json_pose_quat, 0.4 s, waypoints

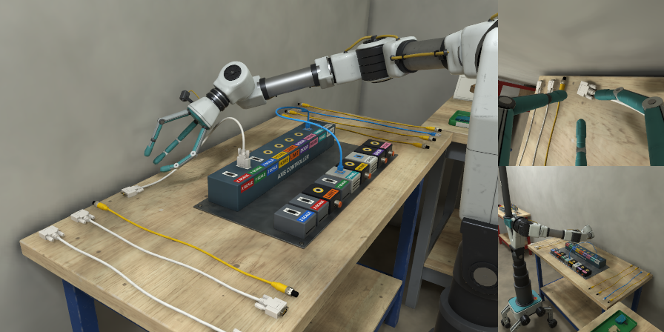R 768 -10 79, 36 71 -61, -28 -55 -79, 47, tips 0 -30 200, 26 15 200, -26 15 200. Base. Camera -15 709 532, 52 -75 -41, -82 -57 0
{"arm": {"position": [0.768, -0.010, 0.079], "rotation": [0.428, -0.874, 0.208, -0.101], "gripper": 0.047, "thumb": [0.000, -0.030, 0.200], "index": [0.026, 0.015, 0.200], "middle": [-0.026, 0.015, 0.200]}, "base": [0.000, 0.000, 0.000]}

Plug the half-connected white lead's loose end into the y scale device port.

{"arm": {"position": [0.772, -0.005, 0.043], "rotation": [0.465, -0.846, 0.228, -0.128]}}
